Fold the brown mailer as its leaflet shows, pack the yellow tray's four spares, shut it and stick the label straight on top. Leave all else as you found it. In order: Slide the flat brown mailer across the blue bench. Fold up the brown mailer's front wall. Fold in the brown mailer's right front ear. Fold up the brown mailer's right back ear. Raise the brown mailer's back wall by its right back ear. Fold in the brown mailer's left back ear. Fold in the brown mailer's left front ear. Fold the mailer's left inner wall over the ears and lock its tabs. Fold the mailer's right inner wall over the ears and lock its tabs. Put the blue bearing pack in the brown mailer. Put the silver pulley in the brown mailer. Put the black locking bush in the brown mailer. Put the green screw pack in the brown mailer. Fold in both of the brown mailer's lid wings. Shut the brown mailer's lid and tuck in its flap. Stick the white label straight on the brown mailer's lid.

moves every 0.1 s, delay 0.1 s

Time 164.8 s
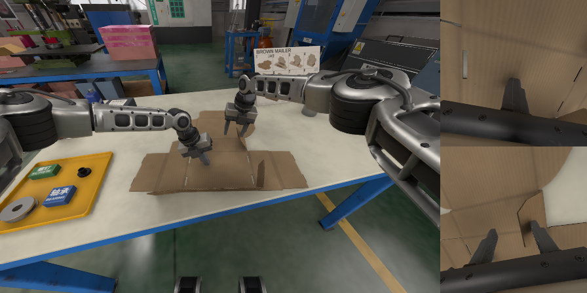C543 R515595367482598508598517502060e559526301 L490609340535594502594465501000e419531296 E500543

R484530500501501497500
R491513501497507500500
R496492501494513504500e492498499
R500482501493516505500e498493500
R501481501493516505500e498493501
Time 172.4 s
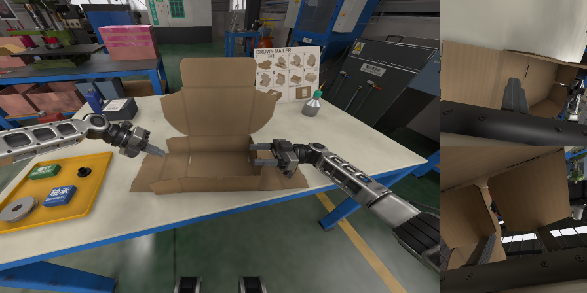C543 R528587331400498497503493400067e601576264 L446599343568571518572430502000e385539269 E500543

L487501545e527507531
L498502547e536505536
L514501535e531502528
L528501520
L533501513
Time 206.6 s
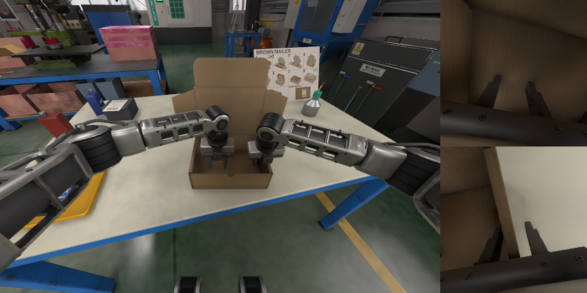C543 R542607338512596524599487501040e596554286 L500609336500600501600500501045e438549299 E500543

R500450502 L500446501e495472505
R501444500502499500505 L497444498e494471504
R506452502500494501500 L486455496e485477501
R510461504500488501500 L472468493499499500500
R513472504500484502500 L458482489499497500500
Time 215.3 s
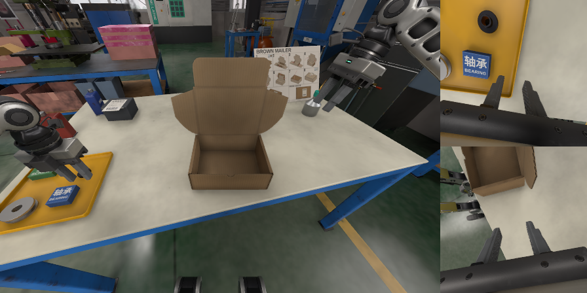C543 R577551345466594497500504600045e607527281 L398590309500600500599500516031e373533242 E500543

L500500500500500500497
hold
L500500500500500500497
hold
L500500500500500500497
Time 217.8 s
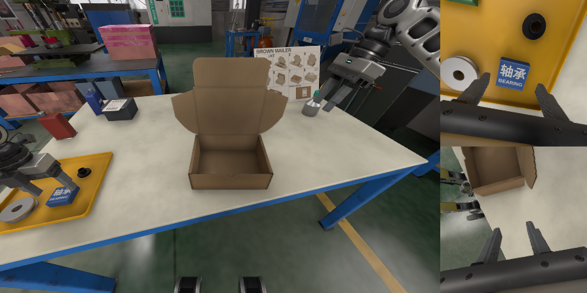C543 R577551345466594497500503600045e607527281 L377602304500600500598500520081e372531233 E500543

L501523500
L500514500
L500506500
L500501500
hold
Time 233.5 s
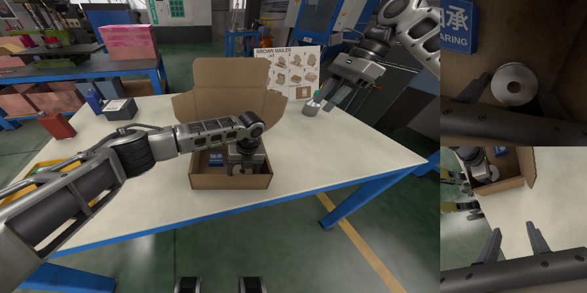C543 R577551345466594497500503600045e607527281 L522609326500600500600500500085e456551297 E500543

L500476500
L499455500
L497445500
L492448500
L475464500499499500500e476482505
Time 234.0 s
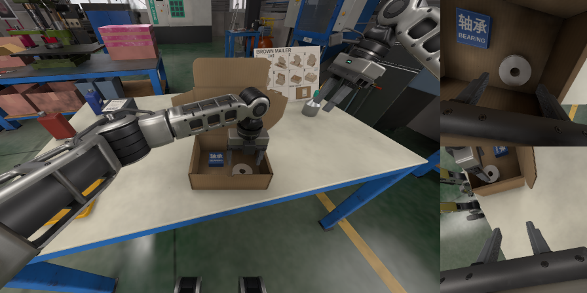C543 R577551345466594497500503600045e607527281 L520588326500600501600500500085e453541299 E500543

L457481501499497500500
L446492501500496500500
L444498500500497500500
L444500500499497500500
L445500501499497500500
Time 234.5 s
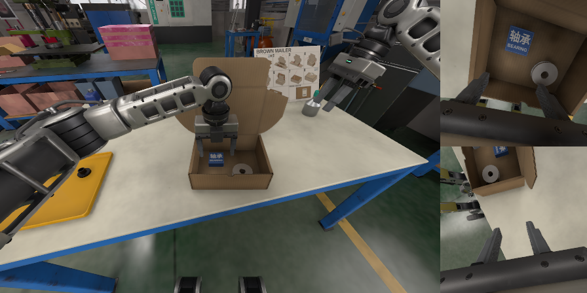C543 R577551345466594497500503600045e607527281 L496582326500600501600500505085e433540299 E500543

L445500501500497501500
L444500501500497501500e455497481
L444500500500497500500
L444501500500497500479
L445503501499496500500
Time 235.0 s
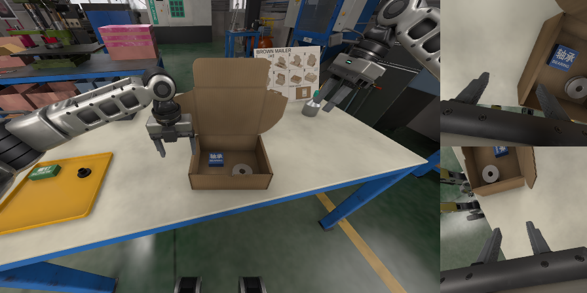C543 R577551345466594497500503600045e607527281 L466583327501600501599499511084e408541290 E500543

L445504501499496501500
L445505501500497501500
L445506501500497500500
L445507501500497500500
L445508501500497501500
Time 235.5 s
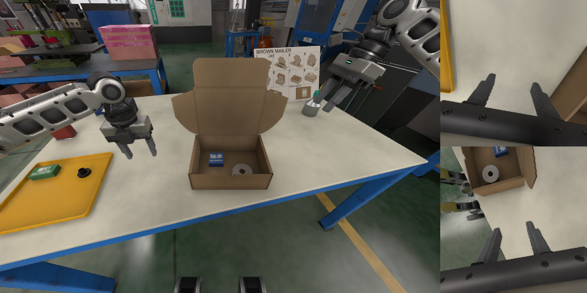C543 R577551345466594497500504600045e607527281 L433585327501600500598499518064e388540272 E500543

L444508500500496501500e481495474
L445507500500496500500e484492477
L445506501500497500500
L445506501500497500500
L445507500500497500500
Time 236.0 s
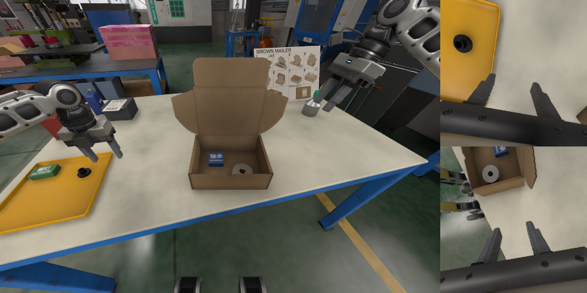C543 R577551345466594497500503600045e607527281 L403589328500600500597500524064e379538259 E500543

L445507500500497501500
L445508501500497501500
L449507501501497500500
L468504500
L489501500500499501500
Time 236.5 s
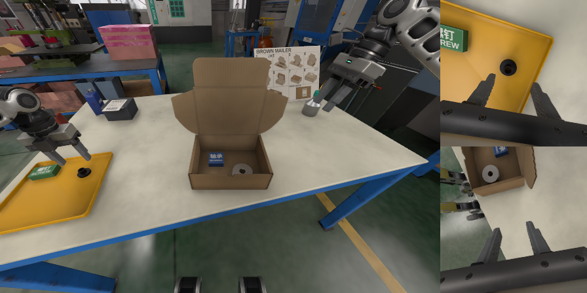C543 R577551345466594497500503600045e607527281 L377593328501600500596499529064e378537255 E500543

hold
hold
L500523500
L499543501
L499541501
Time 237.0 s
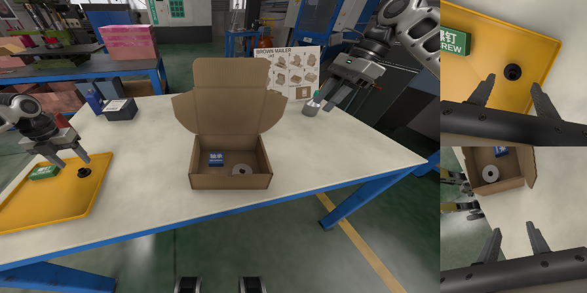C543 R577551345466594497500503600045e607527281 L376602328500600500596500529064e378540256 E500543

L500526501
L500512499
L500504500
hold
L500500500500500500460
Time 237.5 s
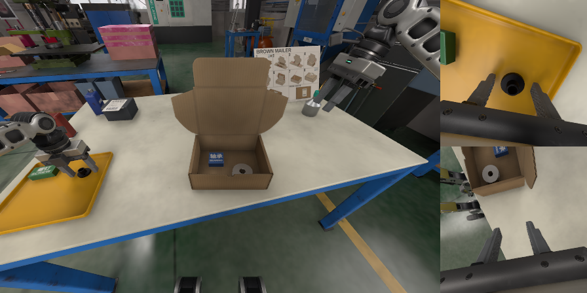C543 R577551345466594497500503600045e607527281 L376609328500600500596500529064e379543257 E500543

L500500500500500500460
L500500500500500500460
L500500500500500500490
L500500500500500500490
L500500500500500500490
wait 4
L502477500
L507456500e496485496
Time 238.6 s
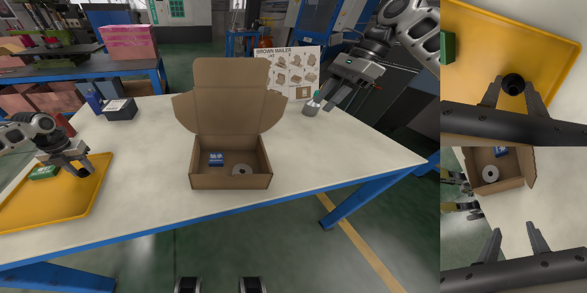C543 R577551345466594497500504600045e607527281 L376608328500600500596500529039e379542257 E500543

L523456499500501500500e496484496
L540472498500503500500
L550484498499504500500
L554489498500504499500
L555492497500504499500
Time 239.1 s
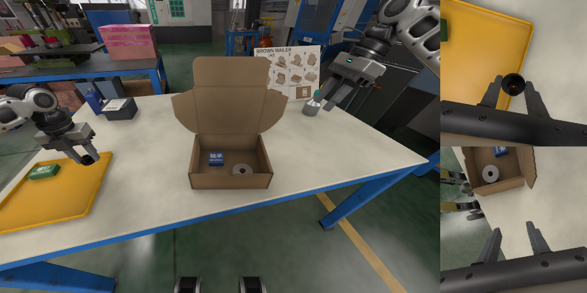C543 R577550345466594497500504600045e606527282 L397590327500600500597500524039e378537257 E500543

L555493497500503500500
L555492498499503500500
L555492499500504499500
L555492498500504499500
L555492498500504500500e518499526
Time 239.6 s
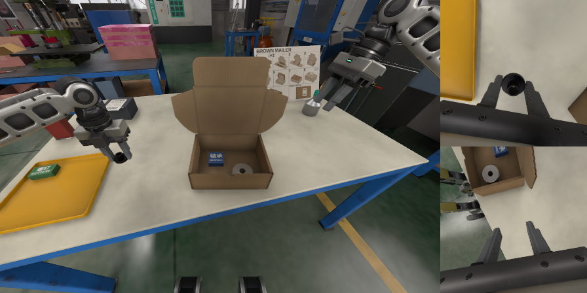C543 R577550345466594497500504600045e606527282 L427586326500600500598500518039e385539268 E500543

L555492498500504500500
L555492498500504499500
L555494497499504499500
L555494498500504500500
L555496498500504500500
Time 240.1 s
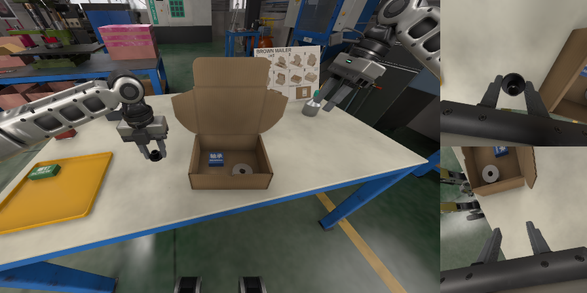C543 R577551345466594497500504600045e607527281 L454583325500600500599500511039e396540280 E500543

L555498498500504500500
L555500497500504500500
L555500497500504499500
L555502498500504499500e542498518
L552506498500504500500
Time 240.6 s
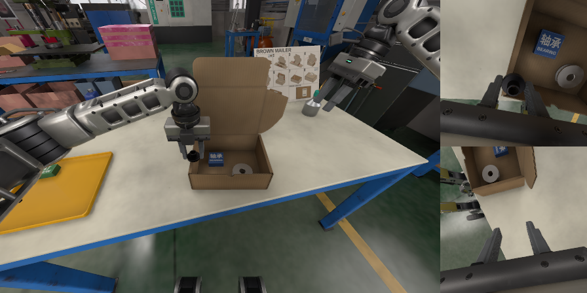C543 R577551345466594497500503600045e607527281 L484582323500600500600500504039e417541294 E500543

L537523499
L520541499501501499500
L507550500
L502548500
L500537500500500500500
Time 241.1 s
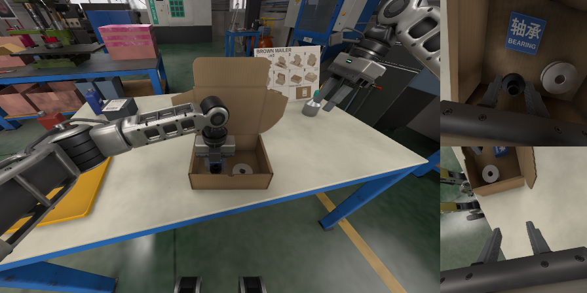C543 R577551345466594497500503600045e607527281 L498603323500600500600500501039e431550296 E500543

L499523500
L499510500
hold
hold
L500500500500500500513
hold
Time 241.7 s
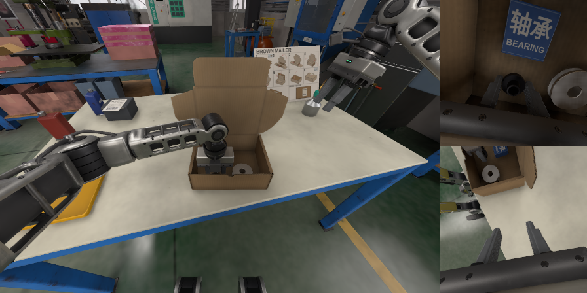C543 R577551345466594497500503600045e607527281 L498609323500600500600500500039e431553295 E500543

hold
hold
L500496500
L500477500
L499456500e499477507
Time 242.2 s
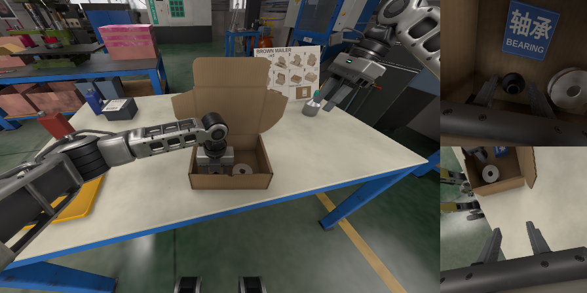C543 R577551345466594497500504600045e607527281 L498607322500600500600500500052e431553295 E500543

L498446500500499500500e497471507
L493448500500497501500
L480463501500491501500
L467480501501485501500
L460492501501481502500e466488491
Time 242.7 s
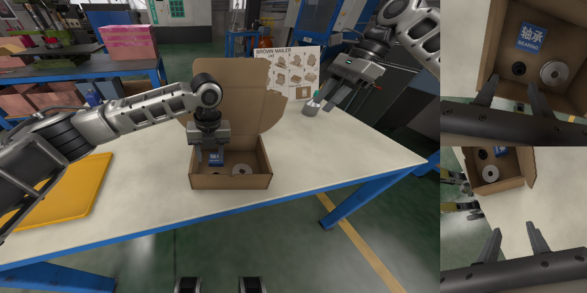C543 R577551345466594497500504600045e607527281 L490583323499600501599501513052e424541297 E500543

L460497501501481502500e468487490
L460499502501481502500e468493487
L459501501501481502500e469497485
L457501501501481502500
L455500501501481502512
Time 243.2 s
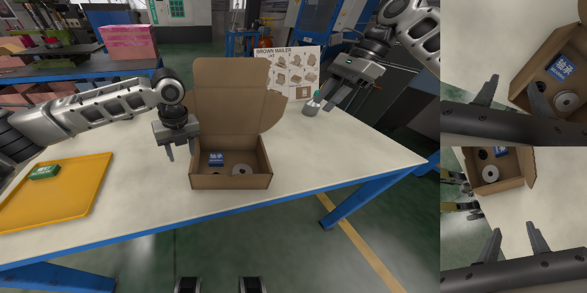C543 R577551345466594497500504600045e607527281 L467582324495600502588503548052e407537289 E500543

L451501502501481502500
L448503502501482502500
L446504502501483501500
L446504501501483501500
L445505501501483502500
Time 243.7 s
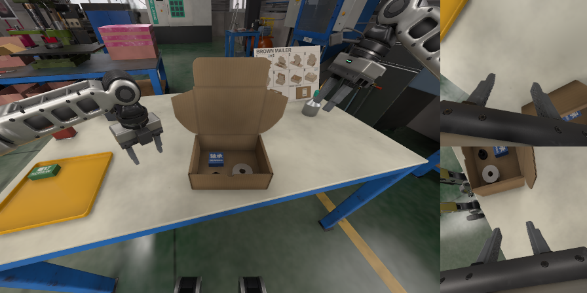C543 R577551345466594497500503600045e607527281 L442583325492600502569504572064e393537279 E500543

L445505501501484502500
L445504501501484502500e481495474
L445504501501484502500e484494476
L445505502501484502500e487494479
L445506501501484502500e489498480
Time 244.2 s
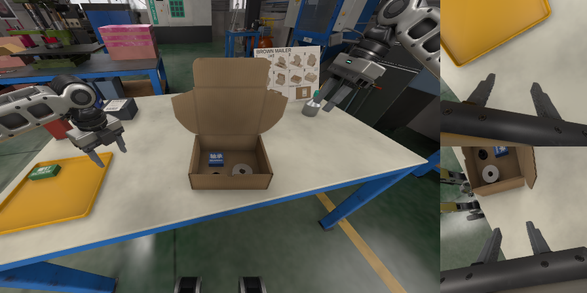C543 R577551345466594497500503600045e607527281 L412586325488599501544504590064e382536264 E500543

L445504501501483501500e491500482
L445504501501483501500e493498485
L445505502501484502500
L446505502501484502500
L446505501502484502500
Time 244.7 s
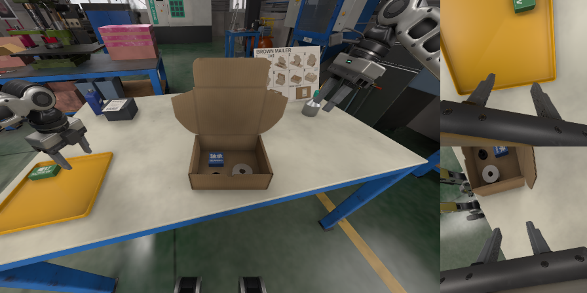C543 R577551345466594497500503600045e607527281 L379589326486599498511503599064e377535256 E500543

L445505501502484502500
L445504501501484502500
L446504502501484502500
L448504502501485502500
L451504502501486502500
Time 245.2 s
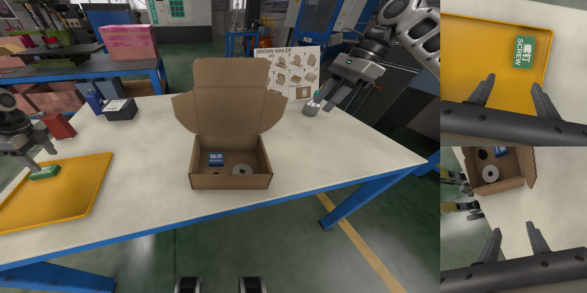C543 R577551345466594497500503600045e607527281 L350592327484599496481501598064e380536260 E500543

L468503502501491502500
L488501501
hold
hold
L500522503500500502500
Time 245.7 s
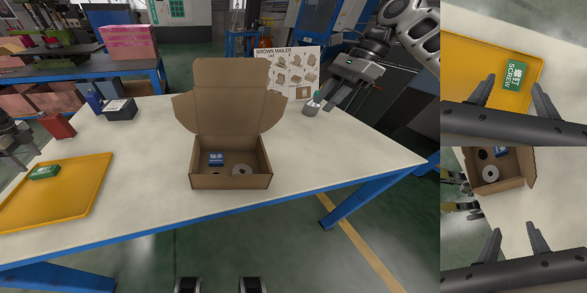C543 R577551345466594497500503600045e607527281 L341592327483598495473500596064e382536265 E500543

L500543504499501503500
L501542503
L501526501
L500511500
L500504500
